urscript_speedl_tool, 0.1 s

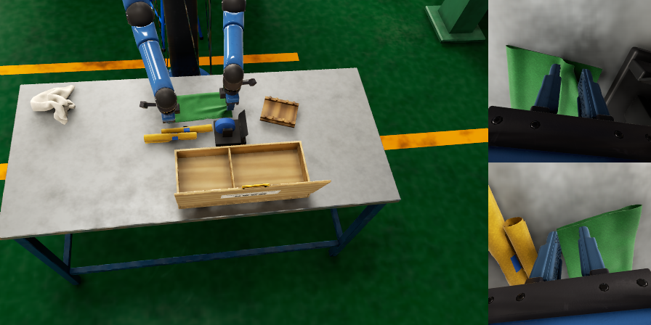R -201 1415 973, -6 95 30, -17 -31 94, 26. L 46 1413 1049, -2 99 12, 17 12 -98, 26. Base. Camera 2312, 7 88 48, 100 -8 0

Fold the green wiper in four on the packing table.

speedl(in_tool([0.000, 0.043, -0.059, 0.46, 0.02, 0.01]), a=5) # right
rq_move(185) # right
speedl(in_tool([0.003, -0.011, -0.069, -0.16, 0.01, 0.00]), a=5) # left
rq_move(186) # left
set_base([0.000, 0.000, 0.00])
